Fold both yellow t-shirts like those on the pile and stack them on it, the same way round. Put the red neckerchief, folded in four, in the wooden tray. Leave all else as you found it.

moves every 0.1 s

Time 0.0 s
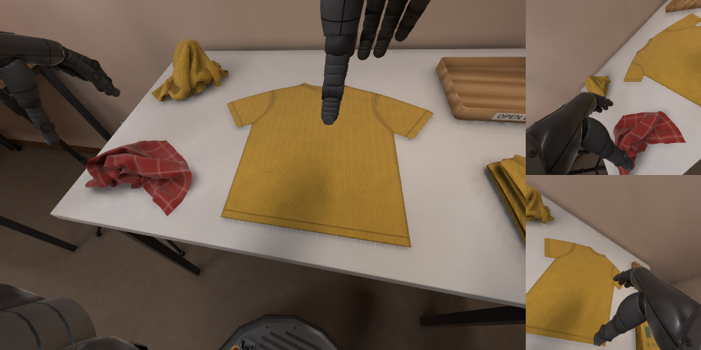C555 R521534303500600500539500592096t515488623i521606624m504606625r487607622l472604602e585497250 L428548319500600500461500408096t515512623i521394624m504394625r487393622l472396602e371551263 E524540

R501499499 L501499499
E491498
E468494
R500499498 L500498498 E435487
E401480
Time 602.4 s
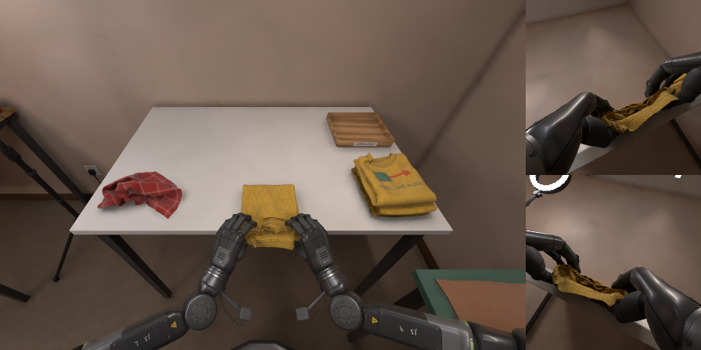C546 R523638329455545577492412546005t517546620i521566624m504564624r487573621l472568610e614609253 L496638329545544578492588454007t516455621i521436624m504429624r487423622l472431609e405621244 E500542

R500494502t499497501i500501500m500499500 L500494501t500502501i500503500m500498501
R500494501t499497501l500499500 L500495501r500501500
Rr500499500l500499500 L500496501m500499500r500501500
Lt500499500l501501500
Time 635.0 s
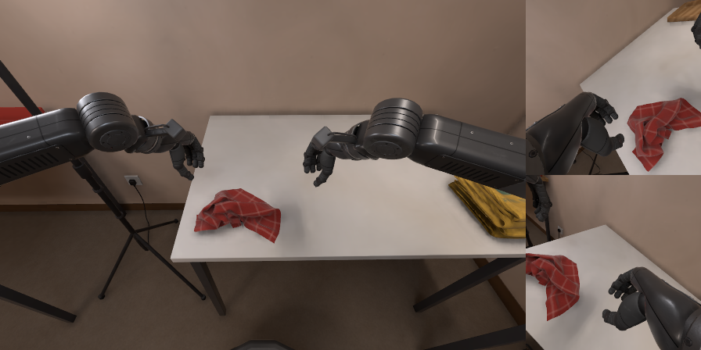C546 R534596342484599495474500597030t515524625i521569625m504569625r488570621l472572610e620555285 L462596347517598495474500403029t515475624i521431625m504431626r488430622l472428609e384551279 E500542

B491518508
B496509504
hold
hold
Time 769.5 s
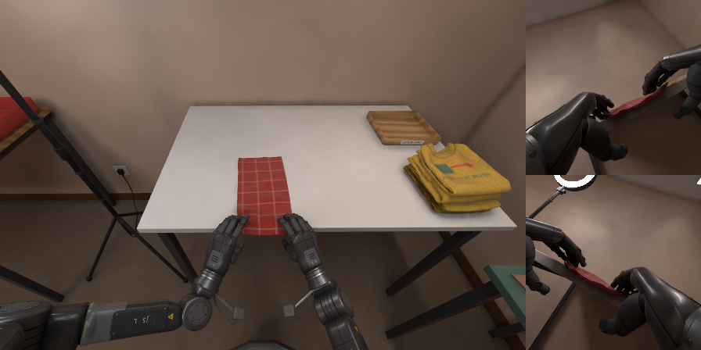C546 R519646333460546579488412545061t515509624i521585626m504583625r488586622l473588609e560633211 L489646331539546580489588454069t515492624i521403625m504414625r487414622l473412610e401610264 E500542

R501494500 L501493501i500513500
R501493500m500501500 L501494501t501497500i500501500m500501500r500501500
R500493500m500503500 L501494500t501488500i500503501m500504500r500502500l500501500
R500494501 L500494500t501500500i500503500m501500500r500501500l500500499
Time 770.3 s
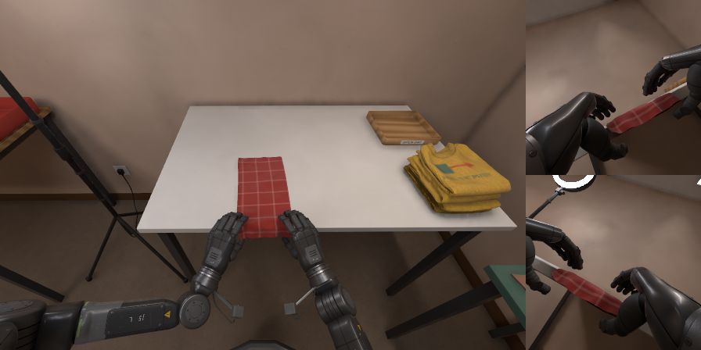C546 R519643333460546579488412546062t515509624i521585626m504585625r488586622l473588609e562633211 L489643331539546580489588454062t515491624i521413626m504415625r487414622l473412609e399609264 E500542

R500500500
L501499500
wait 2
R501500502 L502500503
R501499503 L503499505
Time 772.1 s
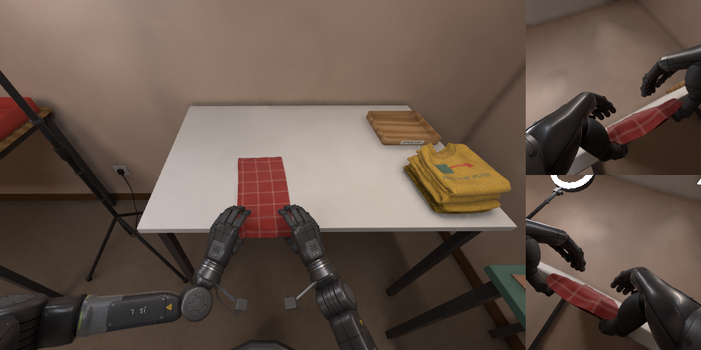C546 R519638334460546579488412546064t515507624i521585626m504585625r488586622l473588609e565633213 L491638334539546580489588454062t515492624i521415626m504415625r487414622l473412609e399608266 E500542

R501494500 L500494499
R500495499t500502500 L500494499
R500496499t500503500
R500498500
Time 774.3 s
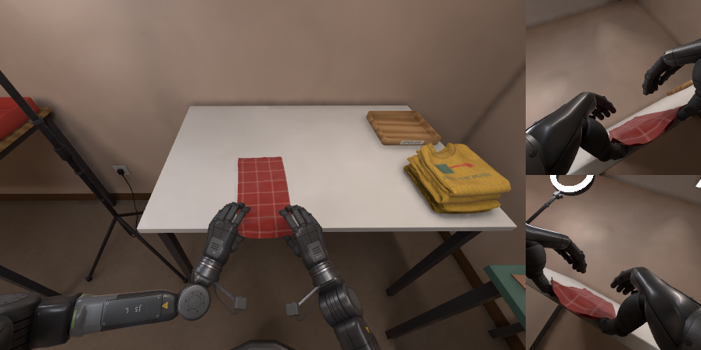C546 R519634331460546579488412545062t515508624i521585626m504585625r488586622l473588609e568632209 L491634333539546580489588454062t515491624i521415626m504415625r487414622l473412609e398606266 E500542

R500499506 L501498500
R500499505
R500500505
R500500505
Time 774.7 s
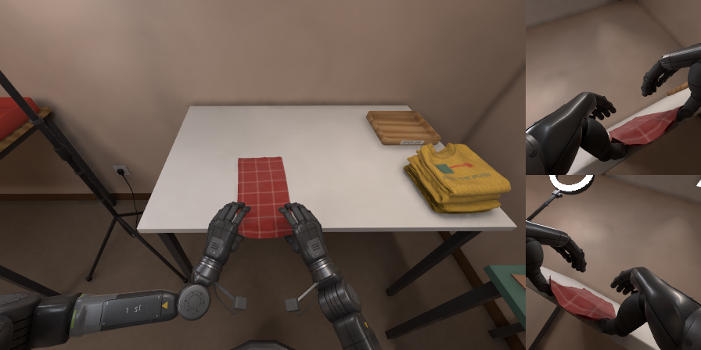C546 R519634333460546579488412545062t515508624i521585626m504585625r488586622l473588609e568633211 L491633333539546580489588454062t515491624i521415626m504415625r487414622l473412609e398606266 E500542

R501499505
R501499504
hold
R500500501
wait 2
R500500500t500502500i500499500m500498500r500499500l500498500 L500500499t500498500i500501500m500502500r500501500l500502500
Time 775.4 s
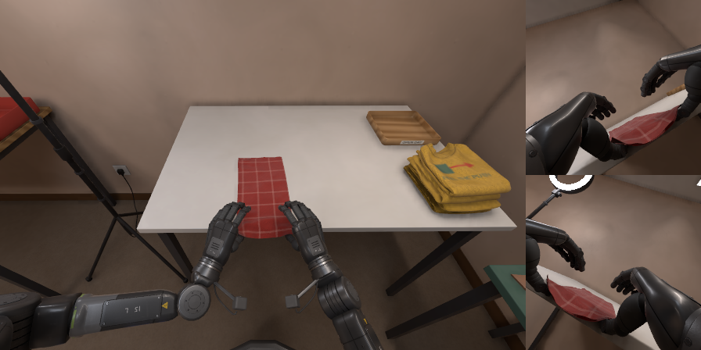C546 R519633334460546579488412546062t515508624i521585626m504585625r488586622l473588609e568633213 L491633333539546580489588454062t515491624i521415626m504415625r487414622l473412609e398606266 E500542

R501502499t500506500i500496500m500495500r500495500l500495500 L500501499t500495500i500504500m500505500r500505500l500506500
R501502498 L500502498t500495500i500504500
R501502498t500505500i500496500m500495500r500495500l500496500 L500502498t500495500i500504500m500505500r500505500l499505500
R501501499t500504500i500495500m500495500r500495500l500496500 L500502498t500496500i500505500m500505500r500505500l499505500
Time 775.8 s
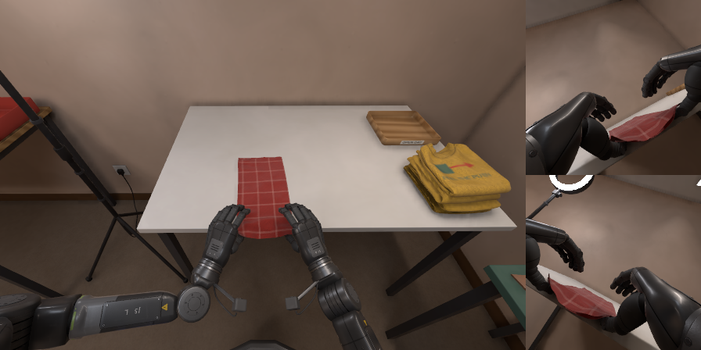C546 R519634333460546579488412545053t515513624i521582626m504580625r488581622l473583609e568633212 L491634332539546580489588454053t515487624i521419626m504420625r488419622l473418609e398606265 E500542

R501502499t500504500i500495500m500495500r500495500l500496500 L500502499t500496500i500505500m500505500r500505500l500505500
R501501499t500504500i500495500m500495500r500495500l499496500 L500502499t500496500i500505500m500505500r500505500l500505500
R501501499t500504500i500494500m500495500r500495500l499496500 L500501499t500496500i500506500m500505500r500505500l500505500
R501501499t500504500i500494500m500495500r500494500l500496500 L500501499t500496500i500506500m500505500r500506500l500505500
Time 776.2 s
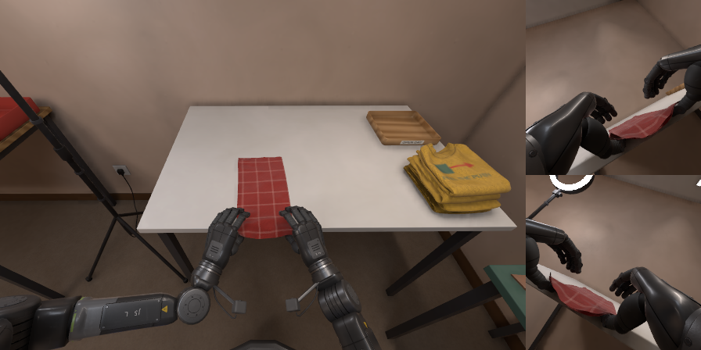C546 R519635333460546579488412546042t515518624i521575626m504574625r488575622l472578609e567633211 L491635332539546580489588454042t515482624i521425626m504426625r488425622l473425609e398607265 E500542

R501502499t500504500i500494500m500495500r500494500l500495500 L500501499t500496500i500506500m500505500r500506500l500505500
R501502498t500504500i500494500m500495500r500494500l500495500 L500501499t500496500i500506500m500505500r500506500l500505500
Rt500504500i500494500m500495500r500494500l500495500 L500501499t500496500i500506500m500505500r500506500l500505500
R501501499t500504500i500494500m500495500r500494500l500495500 L500502499t500496500i500506500m500505500r500506500l500505500
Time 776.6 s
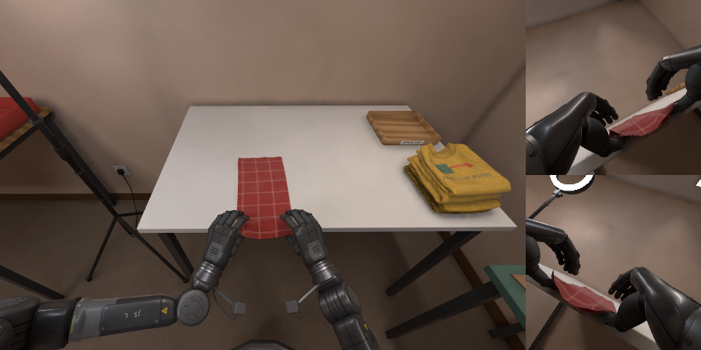C546 R520636332460546579488412545031t516522624i521568626m504567625r488568622l472572609e567632210 L490636331539546580489588454030t515478624i521433626m504432625r488433622l473431609e398607264 E500542

R501502499t499504500i500494500m500495500r500494500l500495500 L500502499t500496500i500506500m500505500r500506500l500505500
R501502498t499504500i500494500m500495500r500494500l500495500 L500501499t500495500i500506500m500505500r500506500l500505500
R501502499t500504500i500494500m500495500r500494500l500495500 L500501499t500495500i500506500m500505500r500506500l500505500
R501501499t500505500i500494500m500495500r500494500l500495500 L500501498t500495500i500506500m500505500r500506500l500505500
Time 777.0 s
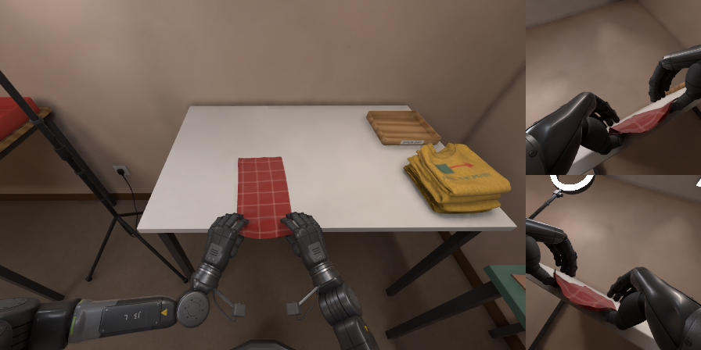C546 R520636331460546579488412545019t515527624i521560626m504561625r488560622l473565609e567632210 L490636330539546580489588454018t516472624i521440626m504438626r488440622l473437609e398607264 E500542

R501501499t500505500i500493500m500495500r500494499l500495500 L500502498t499495500i500506500m500505500r500506500l500505500
R500501499t500505500i500493500m500495500r500494499l500495500 Lt499495500i500507500m500505500r500506500l500505500
R500501499t500505500i500493499m500494500r500494500l500495500 L500501500t500495500i500507500m500506500r500506499l500505500
Rt500505500i500493499m500494500l500495500 Lt500495500i500507499m500506500r500506499l500505500
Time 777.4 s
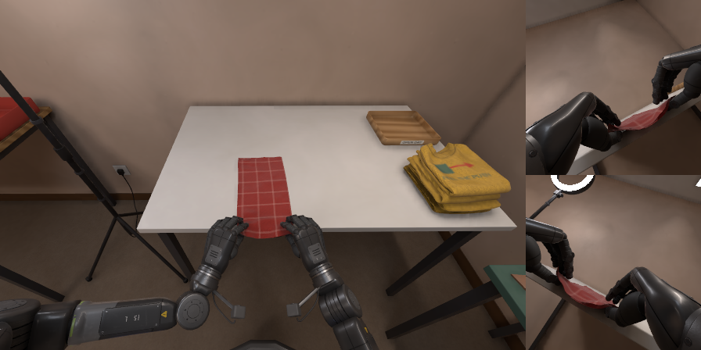C546 R520637331460546579488412545006t515533624i521552626m504555626r488553621l473559609e566632209 L490637330539546580489588454006t515467625i521447626m504445626r487447622l473443609e398607264 E500542

Rt500505500i500494499m500494500r500495500l500495500 Lt500494500i500506498m500506500r500506500l500505500
Rt500505500m500494500r500495500l500495500 Lt500494500m500506500l500505500
Rt500506500l500495500 Lt500493499m500505499l500505500
Rt500508499m500496499l500494500 Lt500492499m500504499
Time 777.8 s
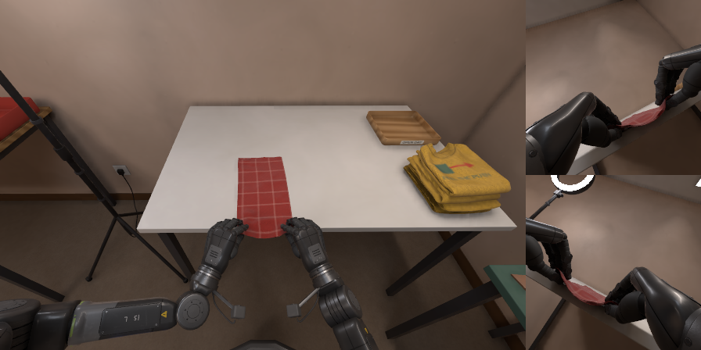C546 R520637331460546579488412545000t515535625i522548625m504549626r488547622l472553609e566632209 L490637330539546580489588454000t515464625i521450625m504451626r487453622l472449609e398607264 E500542

Rt501509497i499496498 Lt501492498
Rt501515495i499493497m501495497 Lt501487496i499507498m500504498
Rt501513496i499494498m501496498 Lt502482493i499510496m501506497
Rt501512496 Lt502482493
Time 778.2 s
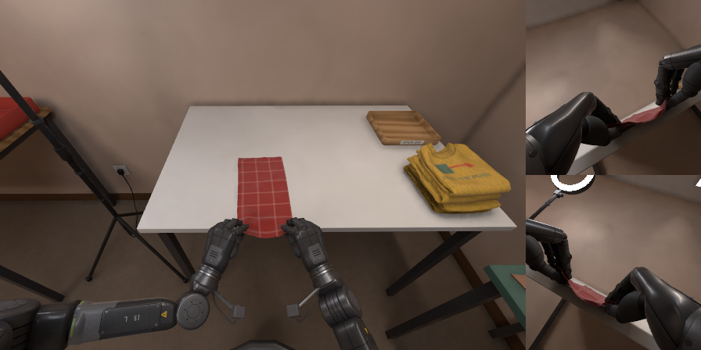C546 R520637331460546579488412545000t515535625i521547625m504548626r488547622l473549609e566632209 L490637330539546580489588454000t515462625i521449626m503452626r487453622l473451609e398607264 E500542

Li499510496
Rt501513496
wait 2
R501496501499500500500 L500496501499500500500
R501491502498500500500t501514496i499494498m500496498 L500491502498500500500
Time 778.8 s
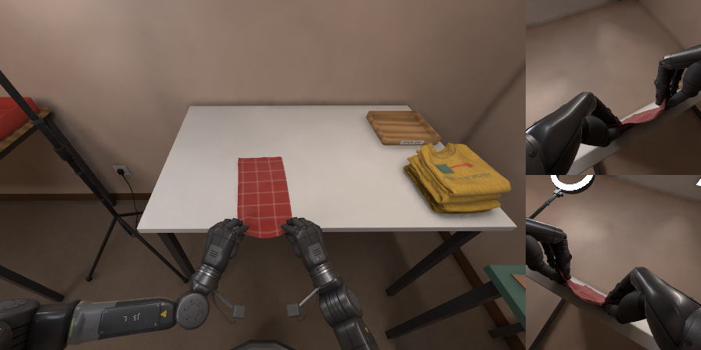C546 R520636331460547579488412546000t515535625i521548625m504548626r488547622l473549609e567632209 L490636330539547579489588453000t515463625i522451625m504453626r487453622l473451609e398607264 E500542

R501484504496500500500 L500484504496500500500
R501480505495500500500t501512497i499495498m500497498 L500481506495500500500e493489506
R501476507494500500500 L499477509494500500500e492486508
R501475510493500500500 L500475510493500500500e492486509
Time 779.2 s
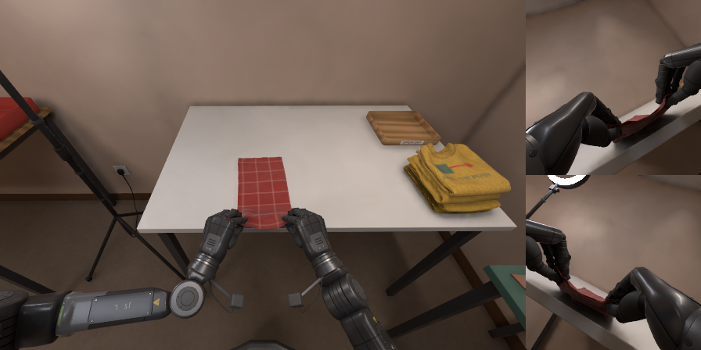C546 R520628333460552575488416553000t514536625i521549625m503548626r488547622l473549609e577632215 L490629333539552576489584447000t515463625i522451625m504453626r487453622l473451609e395603266 E500542

R501474512493500500500t501512496i499493497 L500473513493500500500e493485510
R501474514492500500500t501514496i499492497m501496498e538490543 L500474514493500500500
R501474515492500500500t502515495m501495498e534487545 L499474516492500500500
R501475516492500500500t502516495i499491497e528486545 L499475516492500500500
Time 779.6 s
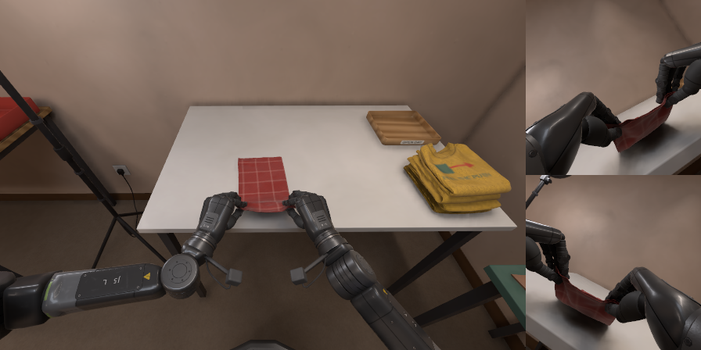C546 R520618338460560569488422562000t514536625i521549625m504548626r488547622l473549609e592628231 L489618338539560570489578438000t515463625i522451625m504453626r487453622l473451609e392597270 E500542

R501476516493500500500i499491496e520486542 L500474516493500500500
R500475517493500500500t502518494i499490496 L500475515493500500500
R500475517493500500500m501494497 L500475516493500500500
R500475516494500500500 L500476517493500500500
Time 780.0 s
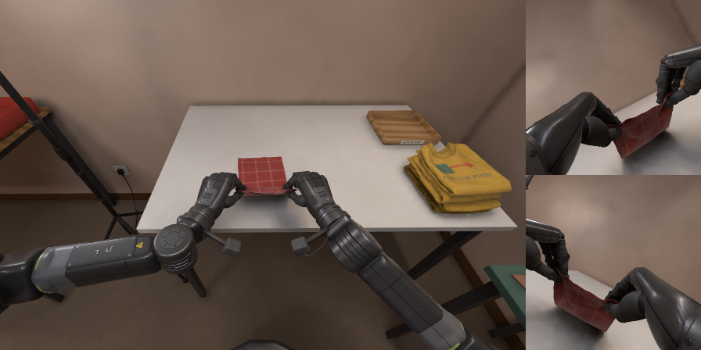C546 R520610344460566563488428568000t514537625i522549625m504548626r488547622l473549609e599622248 L489610343539566564489572432000t515463625i522451625m504453626r487453622l473451609e391590275 E500542

R500475517494500500500t502518494 L500475517494500500500
R500476517493500500500 L500476517494500500500
R501476518493500499500 L500476517493500500500
R501476517494500500500 L500475518493500500500e502475515
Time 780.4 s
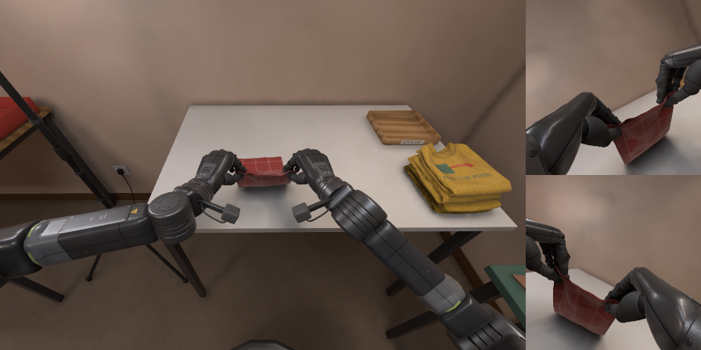C546 R520601351460572557488434575000t515536625i522549625m504548626r488547622l473549609e600616262 L489601350539572558489566425000t515463625i522451625m504453626r487453622l473451609e392582281 E500542

R500475517494500500500 L500475517494500500500e502474514
R500475516493500500500 L500476516494500500500
R500475515494500500500 L500476515494500500500
R500475515494500500500 L499474515494500500500
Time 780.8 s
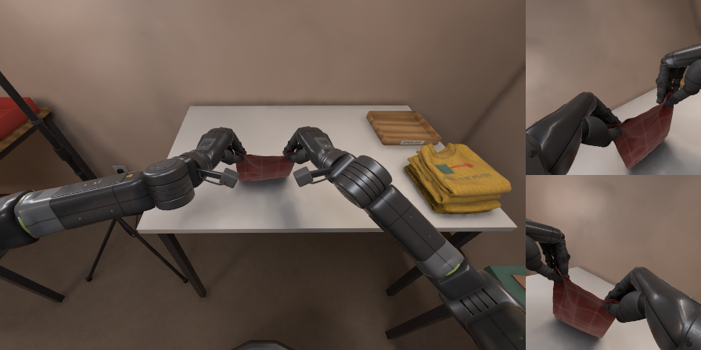C546 R520591358460577549488442581000t515536625i522549625m504548626r488547622l473549609e599608274 L489591358539577550489558419000t516463625i522451625m504453626r487453622l473451609e393572286 E500542

R500474515494500500500 L500473515494500500500
R500473515495500500500e496477526 L500473515494500500500
R500473514495500500500 L500474515495500500500
R501474514495500500500 L500474515495500500500
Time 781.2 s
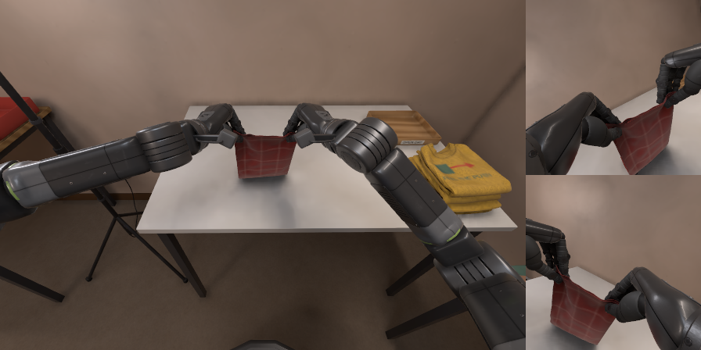C547 R520581364460581543488449585000t515536625i522549625m504548626r488547622l473549609e597600284 L489581364539581544489551415000t516463625i522451625m504453626r487453622l473451609e395564290 E500542

R500473513495500500500 L500473514495500500500e506476508
R500473512495500500500 L500473512495500500500e507475508
R500472511495500500500 L499473510495499500500
R501473510495500500500 L500474509495499500500
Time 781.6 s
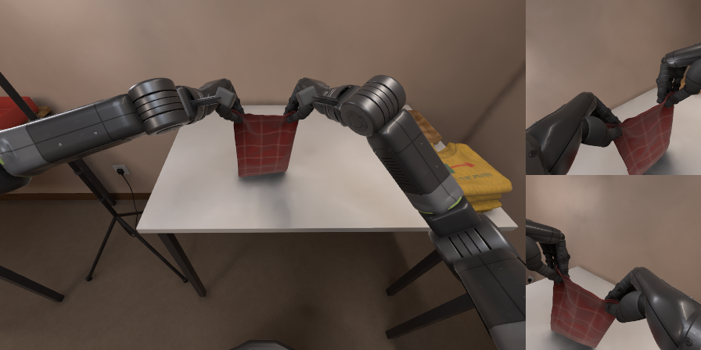C547 R520572368460584538488455588000t515536625i522549625m504549626r488547622l473549609e594591292 L489572368539584538489545411000t516463625i522451625m504453626r487453622l473451609e397554292 E500542

R502472509496499500500 L502471507496499500500
R504472508497499500500 L505471506497499500500
R507471507497499500500 L507470505497499500500
R510470507497499500500 L510471505497499500500
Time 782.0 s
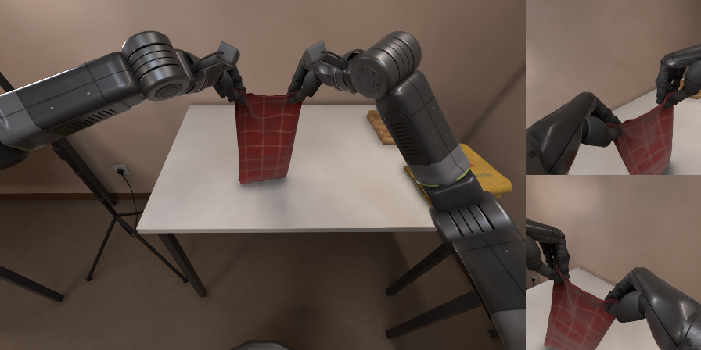C547 R522559372460586532487460591000t515536625i522549625m504549626r488547622l473549609e591582298 L491559371539586534491540409000t516462625i522451625m504453625r487453622l473451609e401547295 E500542

R512472506497498500500 L511472504497498500500e516479508
R513475504498498500500 L513475502498498500500
R514478501498498500500 L514477501498498500500
R514480500 L514481499499498500500
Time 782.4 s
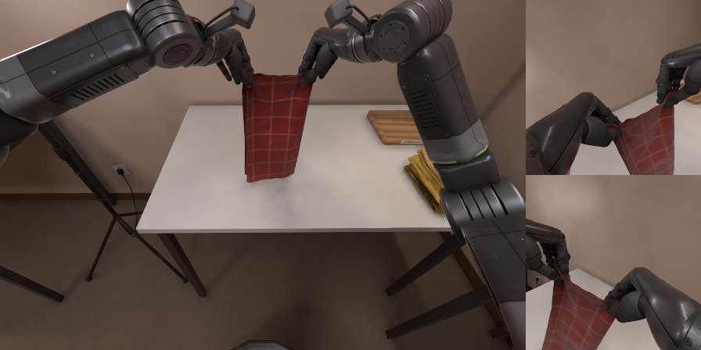C547 R527550374459587528484463592000t515536625i522549625m504549626r488547622l473549609e592574300 L496550373538587531493536407000t516462625i522450625m504453625r487453622l473451609e407540298 E500542

R515481499499498500500 L515481499500498500500
R517482499500498500500 L516482499500497500500
R519483499500498500500 L518483498
R520483499500498500500 L520483498500497500500
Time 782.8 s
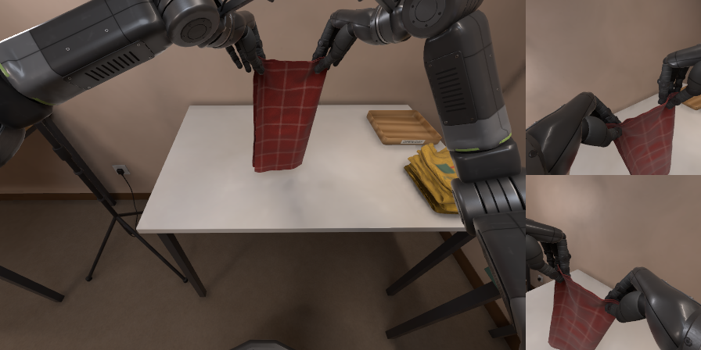C547 R533544374458587526482464591000t515536625i522549625m504549626r488547622l473549609e594569300 L502544373537587532496536407000t516462625i522450625m504453625r487453622l473451609e414535301 E500542

R521484499500497500500 L522484497
R523484499500497500500 L523484497500497500500
R525486499 L524486496
R526486498500498500500 L526486496500498500500e527485504
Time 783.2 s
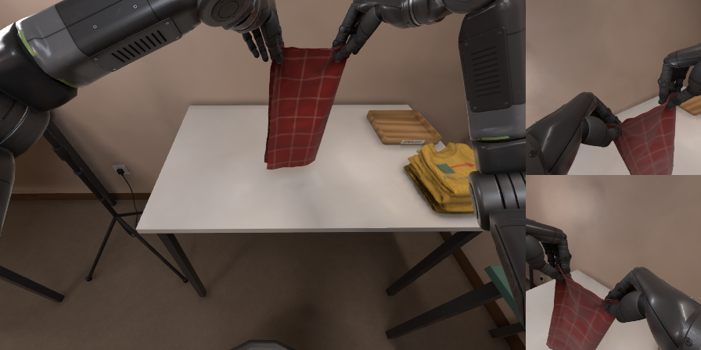C547 R542538374457587525479464591000t515536625i522549625m504549626r488547622l473549609e597566299 L511538372536587533499536407000t516462625i522450625m504453625r487453622l473451609e424531303 E500542

R526488498500497499500 L527487496500497500500
R528488498 L528488495500497500500
R529490499499498500500 L530490494500498500500
R530491498499498500500 L530492493500498500500
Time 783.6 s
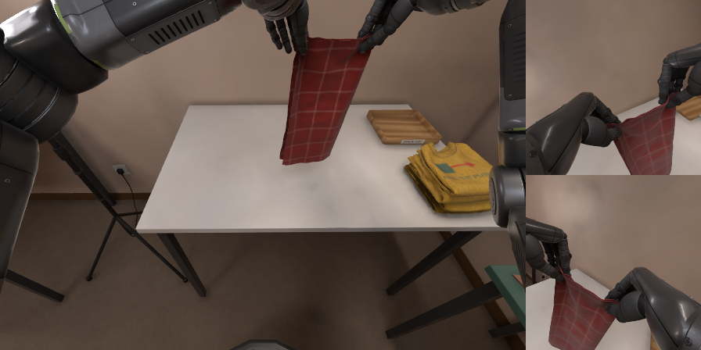C547 R555534374457587522475465590000t515536625i522549625m504549626r488547622l473549609e601562298 L524534370534588534502535407000t516462625i522450625m504453625r487453622l473451609e435526304 E500542

R528493498500498500500 L529493493500498500500
R525494498500498500500 L526495493500498499500
R519496498 L519496494
R513497498500499500500 L513497495500499500500
